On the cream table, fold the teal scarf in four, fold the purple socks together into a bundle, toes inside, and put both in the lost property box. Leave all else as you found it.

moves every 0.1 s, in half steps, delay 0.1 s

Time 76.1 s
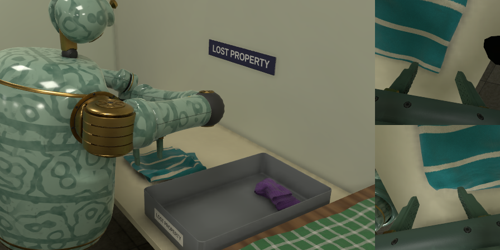C521 R466654559502600501583498556073e511586503 L446653591502600501417502444073e379591620

R497560503 L506574494
R499550501 L503558497
R499544499 L500546500
R499540499 L500540500
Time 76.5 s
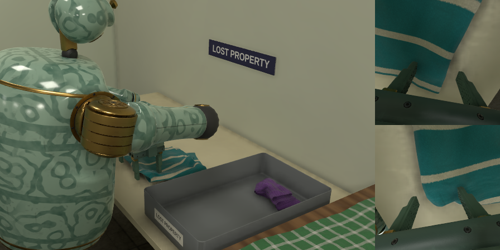C521 R465667560503600502583497556073e507595503 L447668590503600502417503444073e381599619

R499530499 L500528500
R500514497 L500512500
hold
hold
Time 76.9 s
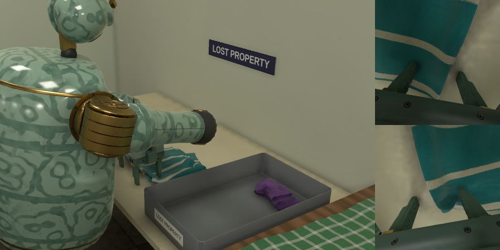C521 R465671560502600502583497556072e506599503 L447672591502600501417503444073e381601618

R500510497
hold
R504510501499500499477 L503510503501500499476
R514510506 L514508509
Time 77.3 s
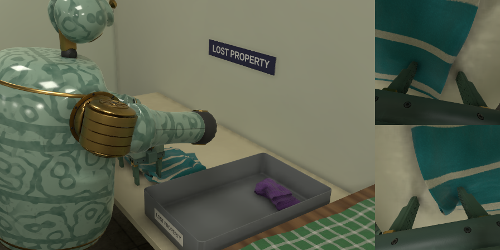C521 R465671560502600502583498556067e506599503 L448672591502600501417502444073e381602618

R524508513501500499473 L524508516503500497460
R529508516 L525508517501500499490
R525510515499502501490 L522508517500500500490
R527510516497502500490 L524508519499500501490
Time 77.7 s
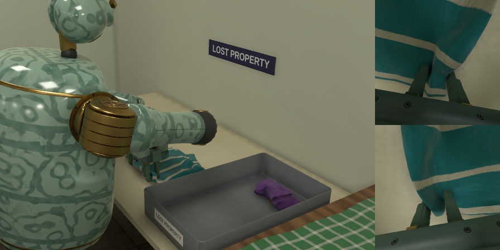C521 R469671563503600503582496556016e506599503 L452672593503600502417504444039e384602618

R522510512497500500492 L520508515499498501490
R514510506500500500492 L511508509500498500490
L503508503500500500491
R506510500 L500508503500500500493
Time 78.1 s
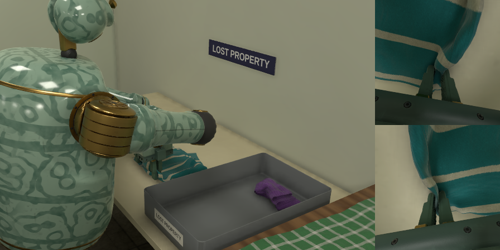C521 R472671565503600502583496556007e506599503 L455672595503600502418504444008e386603618

hold
hold
hold
R513480504497500503500 L508480509499500504500
R520448512497502503500 L517446514499502504500
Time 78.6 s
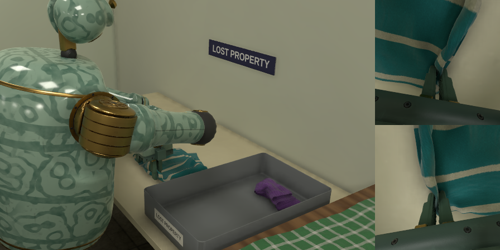C521 R472671565503600502583497556006e506599503 L455671595503600502417504444007e386603618

R528412520497502503495 L528412518497502503500
R528398520497502503500 L529400516497502503495
R518432513 L520432512
R507478504 L507476504
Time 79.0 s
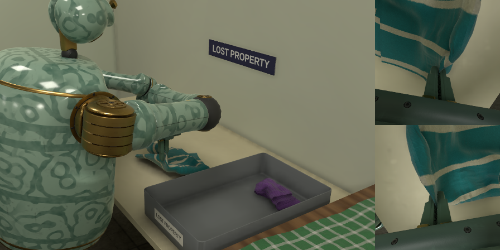C521 R478653569500600500583499555003e509589504 L461654599501600500417501445002e391596620

hold
hold
hold
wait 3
L500502500
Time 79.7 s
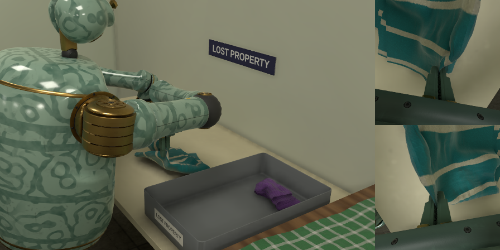C521 R478652569500600500583500555003e509587504 L461653600501600500417500445002e391595621

hold
hold
hold
R504516496 L504518496
R510536493 L510538493
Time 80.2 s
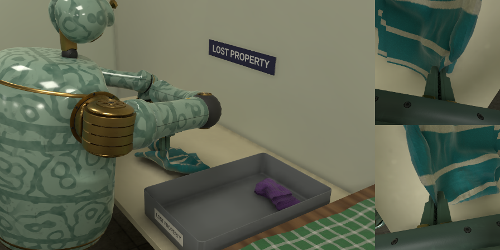C521 R478652569500600500583500555003e509587504 L461653600501600500417500445002e391595621

R513552490500498500500 L513552490501498501500
R514556489 L516556490
R513552490 L516552490500498500500
R511542492 L509544489499498499528
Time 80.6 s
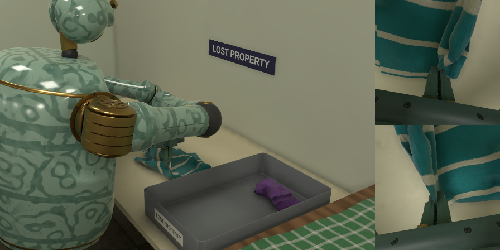C521 R481662567500600500583500556003e509594502 L464663598500600500417500444002e395601619

R506524494 L495526486500500497500
L479508484503500497540
L471500481504500496531
L472498480503500494522
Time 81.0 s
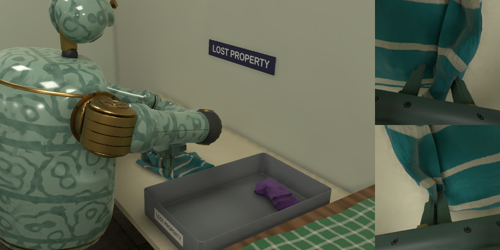C521 R482668566500600500583500556003e509597501 L463669595501600501417501444051e395604618

L479500484
L487502490501500499500
L493512496
L497522500
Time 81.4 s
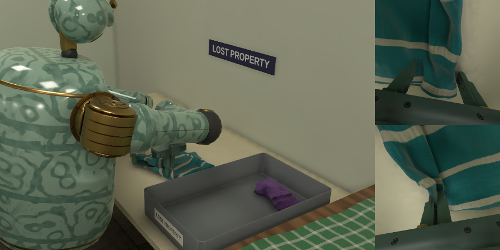C521 R482668566500600500583500556003e509597501 L459670592504600502417504444073e390604618

L500518500
R500502500
hold
hold
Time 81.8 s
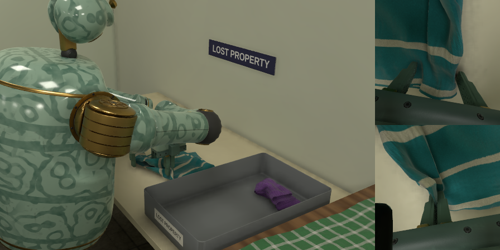C521 R482668566500600500583500556003e509598501 L458672592503600502417504444073e390605618

R500492497500498500532
R497484494501498499540
R497484494503500497540
R497488494503500497540
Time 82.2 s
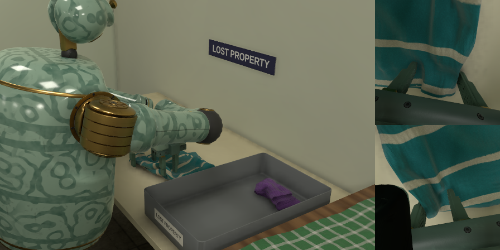C521 R482666566501600501583499557043e510597500 L458672592503600502417503444073e391605618

R497492494501500499523
R499498496
R499510499
R500522500
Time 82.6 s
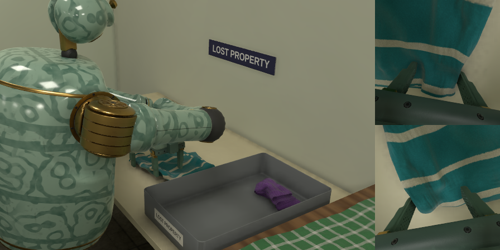C521 R482665564502600502583497556084e512595500 L458672592503600502417503444073e391605618

R500532500
R500536500
R500522500501500499500
hold
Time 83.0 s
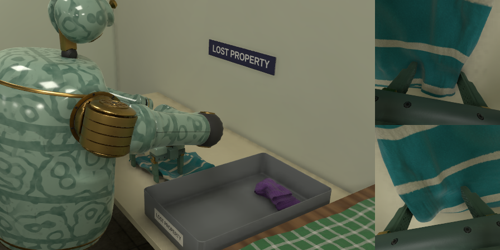C521 R482671565502600502583497556084e510599499 L458672592503600502417503444073e391605618

R500508500
hold
hold
hold
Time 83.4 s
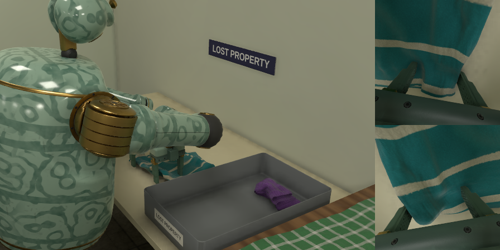C521 R482671565502600502583498556084e510599499 L458672592503600502417503444073e391605618

R508508506500500497479 L507510504501500499490
R517510512500500497460 L514510509501500499490
R524510516501502499473 L520510515501500496490
R522508515500500500490 L525510517501498496490
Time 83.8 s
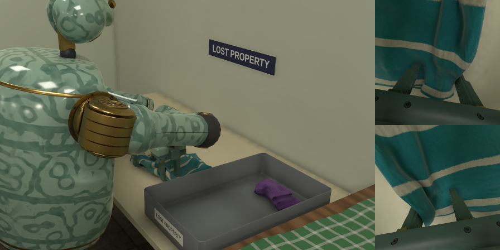C521 R483671566503600502583497556042e509600500 L459672593503600502417503444054e391605617

R524508513500500500490 L524510516501498499490
R525510515500500500490 L525510517501498499490
R527510513500500500490 L522510515501500499490
R522510512499500499490 L521510513501500499490
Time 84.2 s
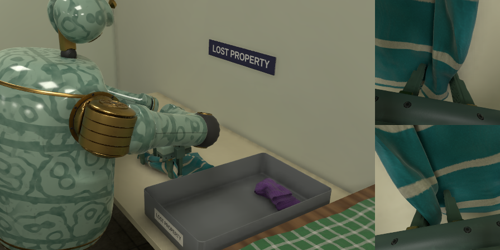C521 R488671569503600503582496556022e508600501 L464672596504600503417504444034e394605617

R515510507497500500490 L511510509500500500490
R508510503499500501493 L506510506500500500490
R506510500500500500493 L500510503499500501490
R504512499500502500495 L499510501499500501490
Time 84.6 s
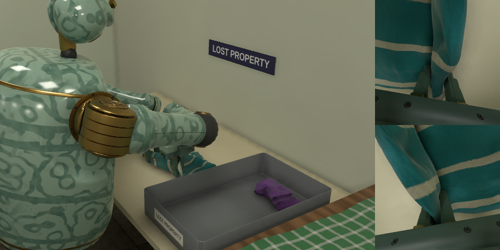C521 R490671571503600502582497557009e507600502 L466672597504600503417505444024e396606617

L499510501499498501490
L499510501499500501492
L499510501500500503492
L499510501500500503495
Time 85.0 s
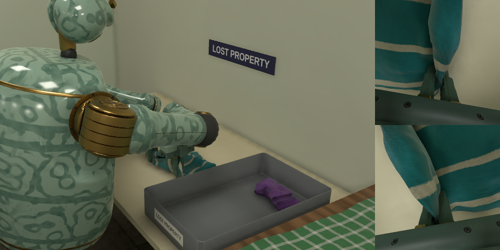C521 R490670570503600503583496556007e508599501 L466672597505600503417505444006e395606617

hold
hold
hold
R510486504497500503500 L506482506497500503500
R517452509 L513448510497500506500
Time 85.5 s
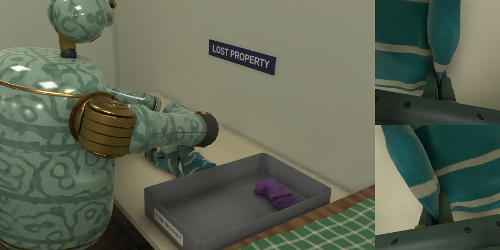C521 R490670570503600503583496556007e508599501 L466672597504600503417505444004e396606617

R521420513497502503500 L521412516497502506500
R522398515497502503500 L522398512
R514428509 L514432509499500501500
L506478503499500501500
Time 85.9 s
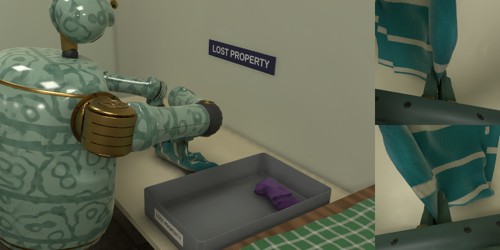C521 R494655573501600500583499556003e510591503 L470655599501600501417501445004e400598620

hold
R500500500
hold
hold
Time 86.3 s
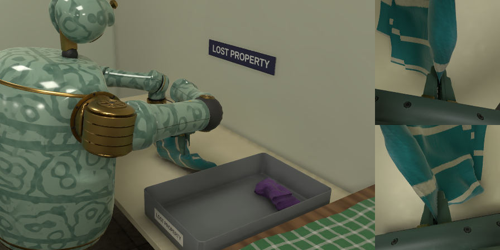C521 R495652574500600500583500556003e510589503 L470653600500600500417500445004e400596620

hold
R517452509 L517452509
R535406519501502499500 L535404519
R548388521504502496500 L551388521503500497500
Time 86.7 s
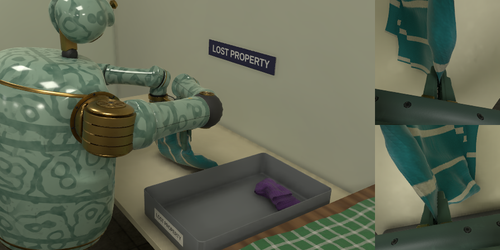C521 R497645575501600500583499555003e510587503 L473646601501600500417501445004e402595620

R555394517504500493500 L558394519504500493500
R559394512506500492500 L562394515507500490500
R559396504507500490500 L565394507509500489500
R561398486507500490500 L565398490507500490500
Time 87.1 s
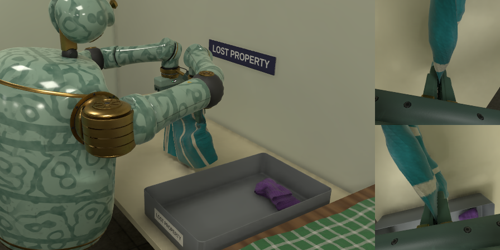C521 R509621579505600504583493555003e510574504 L486622605506600504417507445004e412582620

R566402470506500489500e529442461 L568402473507500490500
R569412453506500489500e539446448 L572412456509500489500
R570424441506500489500e548458432 L575424445507500487500
R572446425509500489500 L578444431507500487500
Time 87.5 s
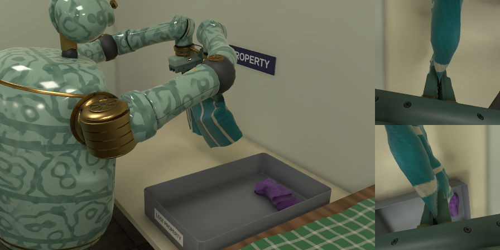C521 R524601571514599509582484554003e516561497 L501602599513599510418516445004e426570615

R574468412507500487500 L582466418507500487500
R574482404504500487500 L582482410506500486500
R573488400503500486500 L580488404505500485500
R570492399502500487500 L577492404502500484500
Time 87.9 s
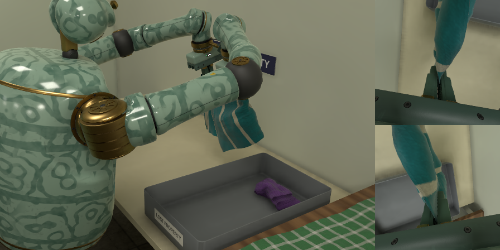C521 R540594552523596514580473553003e528558476 L519596581522596514420526446004e442564604

R571494398500500489500 L577494401502500487500
R573500400500500492500 L577498404502500490500
R573508402 L578506405500500492500
R570530411499500499500 L575532414
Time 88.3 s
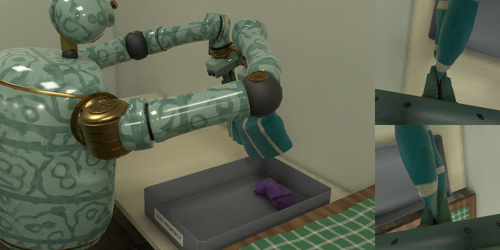C521 R556594530530594516578466553003e535560454 L536594560529594516422533446004e456562587

R565556426 L568560426
R546584444 L548586446500500500500
R519600459497500503500 L519602462499500501500
R479604464496502507500 L481606466494502506500
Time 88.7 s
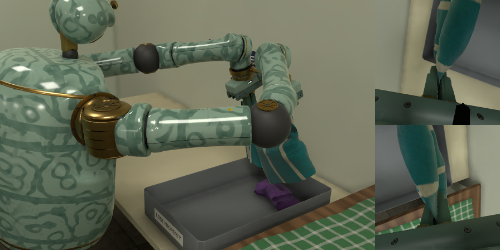C521 R568608515530594515578467553003e537570439 L548609545529594515422533446004e466568567

R448600461491502511500 L448604461491502511500
R433594456491500514500 L433596456491500514500
R427592453491500517500 L429594452493500515500
R423586449491502517500 L425590450491502517500
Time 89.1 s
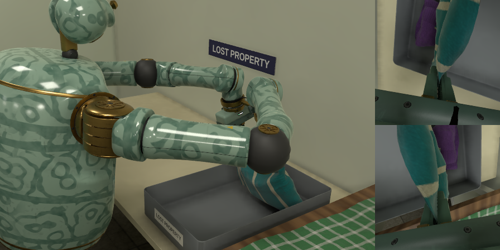C521 R557630507522597510580477555003e536580430 L537631536522597510420524445004e466581570

R420582449491502517500 L420584449490502518500
R422576450493500515500 L422576450491500517500
R426570452493500515500 L426570452493500513500
R436560456494500511500 L436562456494500511500
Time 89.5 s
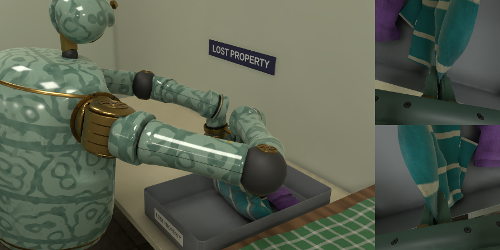C521 R540648496510599504583489555003e534587422 L521649525510599504417511445004e463591573

R441554462494500508500 L441556462494500511500
R444550465494500508500 L446552464494500508500
R446548464497500508500 L447548465496500507500
R450542465498500507500 L448542466497500506500
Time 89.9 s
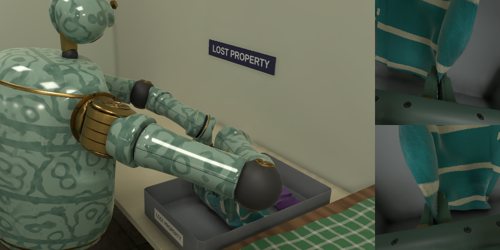C521 R528660488504600500583497555003e531592417 L508661517504600500417503445004e461599573

R455534471499500504527 L454534469497500506526
R464518477497500503500 L464518477
R471502481499500501540 L471502481500500500540
R473494481500500500530 L475496483500500500530
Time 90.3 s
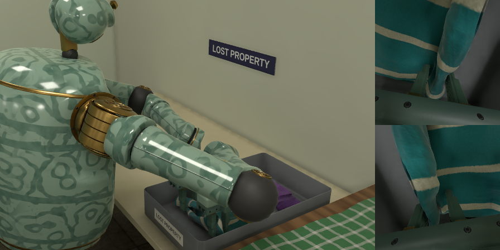C521 R519666482501600499583500555043e529595413 L499667511501600499417500444045e460604573

R475494483 L476494484
R485498490 L485496490
hold
hold
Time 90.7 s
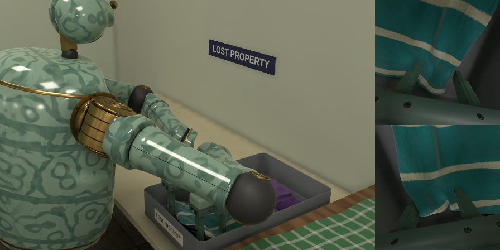C521 R515665479501600499583500555060e527594410 L495666508501600499417500444060e460603572

hold
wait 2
R500466500 L500466500
R503430503 L501430501
R508400506 L507400507e513436510
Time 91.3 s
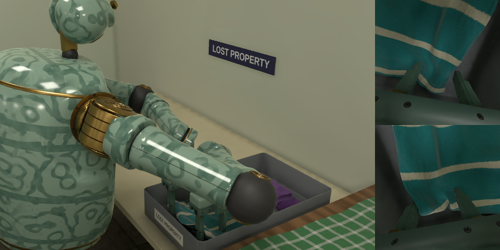C521 R515662479501600499583500555060e527593409 L495663509501600499417500444060e460602573

R518386510 L514386514e511426512
R541388516 L529388530e507420519
R566398522 L544398552e502430520
R584412530501500501500 L557412568501500501500e497444520
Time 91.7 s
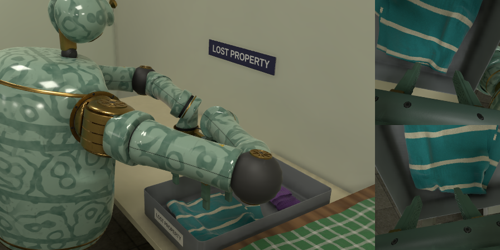C521 R520640481501600499583499555060e529582410 L499640512501600499417500444060e463586576

R594424531501500501500 L564426575e494456517
R584442527501500501500 L557444568501500501500e497470506
R569460523 L546462556
R539480512 L525480532
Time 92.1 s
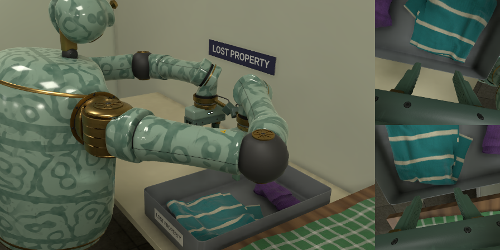C521 R538623487499600500583501555060e532576415 L512624527500600499417499444060e462576579

L508494511
R500500500
hold
L499500499
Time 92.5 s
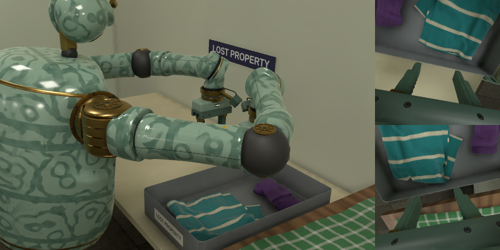C521 R544621489500600500583500555060e533575417 L515622531500600499417500444060e462575580

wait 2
R500500500
hold
R499498501
hold
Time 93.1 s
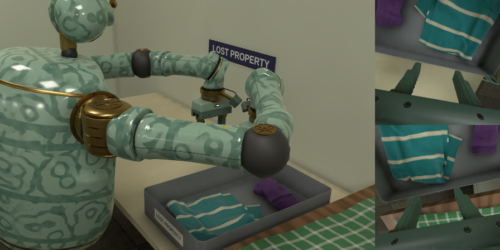C521 R544621489500600500583500555060e533575417 L515622531500600500417500444060e462575579

hold
R513508504503498503491 L514524495499508499504
R530516510506496506477 L530552488494518497510
R546522514507494510500 L543578484489524497500
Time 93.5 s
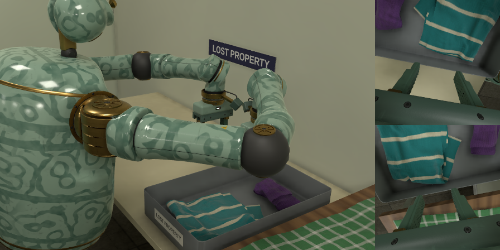C521 R545622490498600501583501556038e533575418 L517626530501600499415500448070e462577579

R556524518508492511487 L551592481487530496506
R555526519511492512500 L553600480487530496500
R551524518510492510492 L550602480489530497504
R544520514508492509500 L541602482490526496500
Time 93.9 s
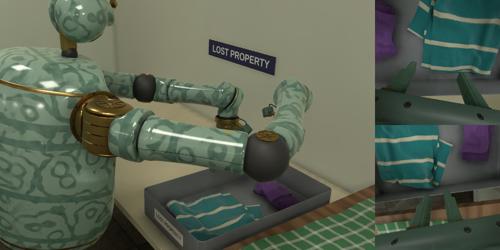C521 R557628493489599507579504561016e534580422 L528646526501599489406497467080e464593569

R534516512506494506500 L531598486492518497500
R518508507503498503500 L519578493494510497500
R506502503 L506558497
L500548500
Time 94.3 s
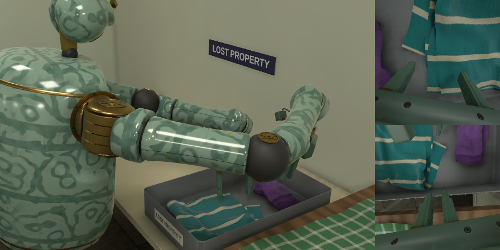C521 R563631496484598510577506564016e535583428 L534664524500599484402496479080e465601555

R500498500 L500540500501500499500
L500524500
hold
hold
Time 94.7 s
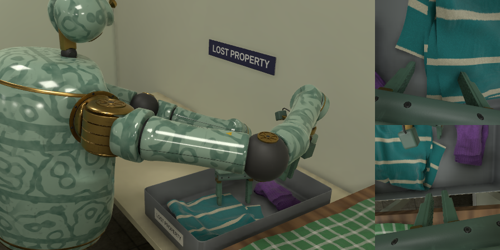C521 R563631496484598510577505564016e535583428 L534670524501599484402498479080e465603551

hold
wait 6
L492506497500500500484
L486506497
L487506498499500501500
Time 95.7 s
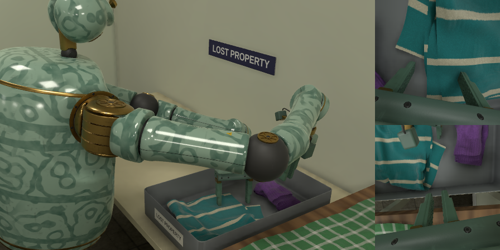C521 R563631496484598510577506564016e535583428 L534670524501599485402498479077e465604552

hold
hold
hold
hold
L489504497500500500490
